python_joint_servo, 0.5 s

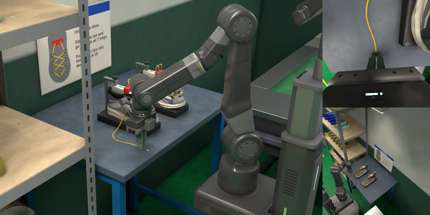R joints -47 15 106 0 60 47, 343 211 12, 0 0 -100, 0 -100 0, 4. Torso joints 301. Base. Camera -530 1361 859, 51 -74 -44, -82 -58 3
arm.servo_j([-0.826, 0.257, 1.843, 0.000, 1.042, 0.825])
arm.gripper.move(0.004)
torso.move(0.301)
base.move(0.000, 0.000, 0.000)

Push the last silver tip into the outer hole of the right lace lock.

arm.servo_j([-0.890, 0.154, 1.793, -0.243, 1.132, 1.267])
arm.gripper.move(0.000)
